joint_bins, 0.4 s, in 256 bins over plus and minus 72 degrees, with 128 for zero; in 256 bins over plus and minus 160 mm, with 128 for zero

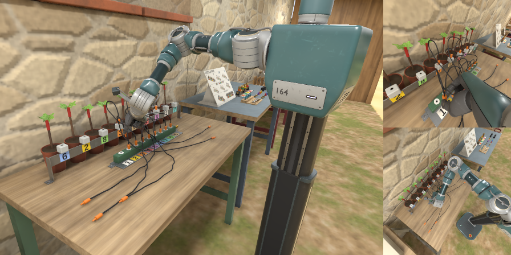R joints 70 100 -111 113 -140 84 2, 252 -596 167, 30 -36 -88, -77 -64 0, 1, tips 14 36 123, 16 59 125, 7 44 63, -10 43 56, -22 42 51. Torso joints 827. Base. Camera 728 226 558, -68 -63 -37, -69 72 6

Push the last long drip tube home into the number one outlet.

118 115 116 112 112 114 156 0 128 131 127 128 125 127 128 128 128 128 128 128 128 128 128 128 128 128 128
